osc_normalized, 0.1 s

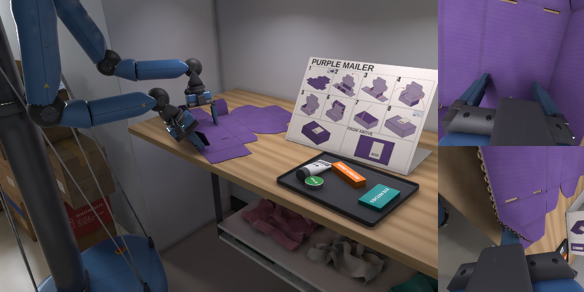R 435 -169 29, 54 1 -84, 84 1 54, 0. L 518 39 18, 0 -26 -97, -100 0 0, 94. Base. Camera 126 -1282 559, 29 86 -43, 93 -36 -9

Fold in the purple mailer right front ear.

[0.068, 0.086, 0.043, 0.006, 0.031, 0.001, 1.00, 0.000, 0.000, 0.000, 0.000, 0.000, 0.000, -1.00, 0.000, 0.000, 0.000]
